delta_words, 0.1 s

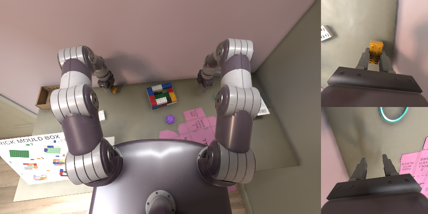R 255 775 528, 0 100 0, 29 0 -96, 46. L -311 783 525, 0 100 1, 18 -1 98, 30. Base. Head 0 63. Camera 844, 0 89 45, 100 0 0

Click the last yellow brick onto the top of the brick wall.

R right 0 L right 1 near 2 tipaway 0 close 30 B500500500
